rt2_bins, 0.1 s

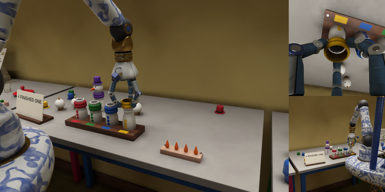R 373 -274 122, 1 -2 -100, 63 78 -1, 42, tips 0 -28 146, 25 14 146, -26 15 146. Base. Camera -375 -398 392, 95 8 -31, 7 -100 -4

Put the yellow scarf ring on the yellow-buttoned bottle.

0 128 128 124 128 128 128 206 128 128 128 128 128 128 128 128 128 128 128 128
